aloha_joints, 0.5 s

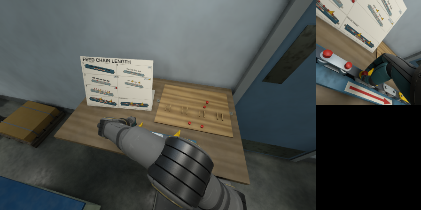R joints -89 29 -21 101 -34 54 106, 299 381 923, 0 1 -100, 97 -26 0, 4, tips 13 28 104, 13 52 105, 5 38 53. Torso joints 536. Base. Head 13 50. Camera 14 177 1503, 62 14 -77, 23 -97 0
[-1.549, 0.498, -0.371, 1.758, -0.590, 0.939, 1.853, 0.05, 0.013, 0.028, 0.104, 0.013, 0.052, 0.105, 0.005, 0.038, 0.053, 0.536, 0.000, 0.000, 0.000, 0.229, 0.877]

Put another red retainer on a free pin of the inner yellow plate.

[-1.550, 0.503, -0.371, 1.760, -0.590, 0.934, 1.858, 0.00, 0.013, 0.035, 0.102, 0.014, 0.045, 0.103, 0.005, 0.038, 0.053, 0.536, 0.000, 0.000, 0.000, 0.229, 0.877]
